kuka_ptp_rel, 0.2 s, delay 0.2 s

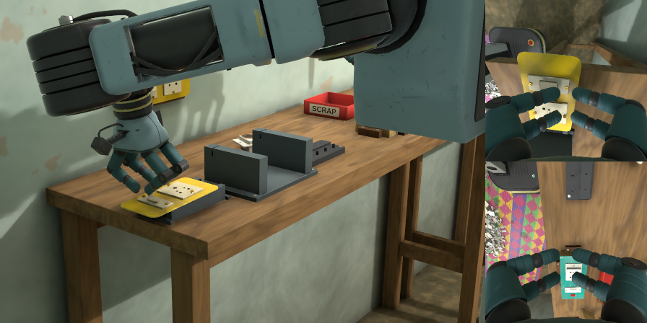R joints 104 91 -104 108 -90 89 -163, 394 -432 144, 0 0 -100, 100 0 0, 14, tips 19 -15 109, 19 15 109, -19 15 109, -19 -15 110. L joints 73 38 -88 94 -95 79 58, 469 130 33, -8 -16 -98, 100 4 -9, 13, tips 19 15 109, 19 -15 109, -19 -14 109, -19 14 109. Torso joints 673. Base. Camera -313 898 434, 59 -75 -31, -79 -62 0

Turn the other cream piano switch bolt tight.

R: GRIP(13.4)
L: PTP_REL {A1 -0.59, A2 0.24, A3 0.30, A4 2.04, A5 -5.58, A6 0.97, A7 25.80}
L: GRIP(13.3)
